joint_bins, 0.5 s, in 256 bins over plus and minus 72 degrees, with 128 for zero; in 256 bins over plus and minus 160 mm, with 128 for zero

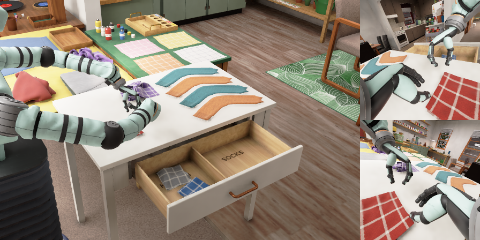R joints 67 37 -66 65 114 -44 15, 610 -50 910, -23 44 -87, 87 50 2, 22, tips 13 21 104, 18 57 106, 3 56 105. L joints 69 39 -68 66 116 -43 14, 610 56 915, -23 -44 -87, -87 50 -2, 22, tips 13 -22 104, 17 -57 106, 3 -56 105. Torso joints 287. Base. Camera -34 -1321 1853, 46 70 -55, 84 -54 2

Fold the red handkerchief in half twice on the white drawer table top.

125 130 130 135 125 131 121 71 128 128 128 128 128 128 128 128 128 132 136 115 145 103 145 153 71 128 128 128 128 128 128 128 128 128 128 128 128 128
